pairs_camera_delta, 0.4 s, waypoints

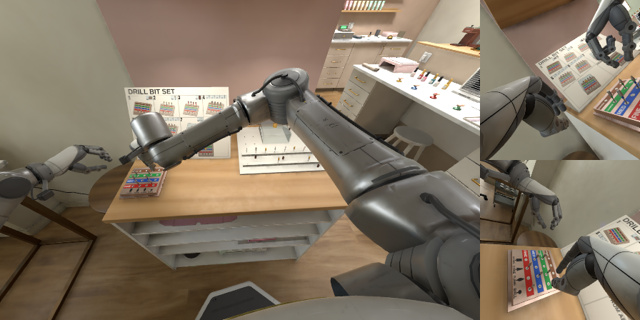R -329 20 584, -6 67 74, -79 -49 37, 3, tips 16 36 134, 17 64 135, 7 47 80, -11 43 72. L -517 10 611, 21 20 96, -30 94 -13, 15, tips 16 -35 134, 24 -66 136, 6 -66 135, -11 -67 131. Base. Head -14 45. Camera 518, 0 -71 -71

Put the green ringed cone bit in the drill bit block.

R: position x=+148 y=-25 z=+27 rotation rx=-0.4 ry=-5.9 rz=-6.4 thumb thumb_x=+0 thumb_y=+0 thumb_z=+0 index index_x=+0 index_y=+0 index_z=+0 middle middle_x=+0 middle_y=+0 middle_z=+0 ring ring_x=+0 ring_y=+0 ring_z=+0 | L: position x=-1 y=+0 z=+0 rotation rx=+0.0 ry=-0.1 rz=+0.0 grip=-1 thumb thumb_x=+0 thumb_y=+1 thumb_z=+1 index index_x=+0 index_y=+0 index_z=+0 middle middle_x=+0 middle_y=+0 middle_z=+1 ring ring_x=+0 ring_y=-1 ring_z=+0 | base forward=+0 left=+0 turn_left=+0.0 | head pan=+0.1 tilt=+0.0
